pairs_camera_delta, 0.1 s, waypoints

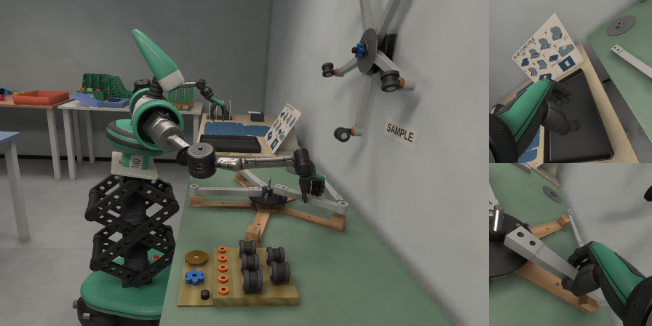R 236 126 1270, 4 91 42, 50 -38 77, 25, tips 15 25 124, 21 66 125, 4 66 126, -13 65 122, -27 63 109. L -155 -265 2013, -6 95 31, -97 2 -25, 44, tips 15 -17 125, 21 -77 126, 4 -76 125, -13 -77 122, -28 -79 109. Base. Camera 590, 6 -95 -31

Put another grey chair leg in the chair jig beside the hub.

R: position x=-1 y=+8 z=+3 rotation rx=+0.8 ry=-0.2 rz=-0.2 grip=-15 thumb thumb_x=+0 thumb_y=+21 thumb_z=-6 index index_x=+0 index_y=-10 index_z=-3 middle middle_x=+0 middle_y=-5 middle_z=-2 ring ring_x=+1 ring_y=-4 ring_z=-1 little little_x=+0 little_y=+0 little_z=+0 | L: position x=+0 y=+1 z=+0 grip=+1 thumb thumb_x=+0 thumb_y=+0 thumb_z=+0 middle middle_x=+0 middle_y=+0 middle_z=+0 ring ring_x=+0 ring_y=+0 ring_z=+0 little little_x=+0 little_y=+1 little_z=+0 | base forward=+0 left=-1 turn_left=+0.0
